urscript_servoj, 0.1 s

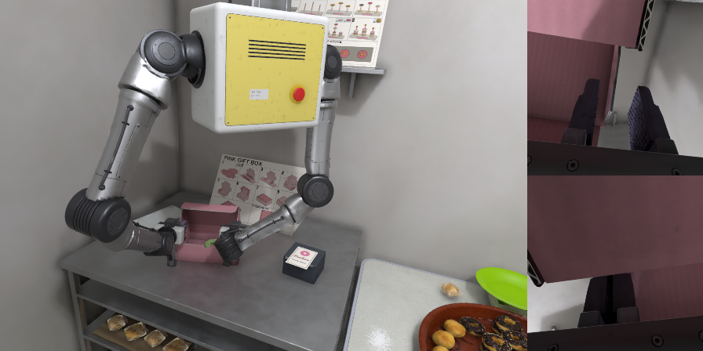R joints -13 0 -65 65 -89 -100 123, 189 -52 125, 81 -58 -13, 58 81 2, 2. L joints -18 30 -41 86 21 28 -10, 279 140 132, 78 -60 -15, 61 79 3, 31. Torso joints 695. Base. Camera -772 440 722, 80 -49 -34, -51 -86 5
servoj([-0.2234, 0.0049, -1.1330, 1.1402, -1.5448, -1.7536, 2.1479]) # right
rq_move(248) # right
servoj([-0.3098, 0.5218, -0.7241, 1.5032, 0.3673, 0.4942, -0.1755]) # left
rq_move(172) # left
set_torso([0.695])
set_base([0.000, 0.000, 0.0000])

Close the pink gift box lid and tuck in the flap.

servoj([-0.2231, 0.0037, -1.1329, 1.1375, -1.5449, -1.7544, 2.1521]) # right
rq_move(255) # right
servoj([-0.2168, 0.7332, -0.8266, 1.7004, 0.3415, 0.2084, -0.1132]) # left
rq_move(153) # left
set_base([0.000, 0.000, -0.0003])
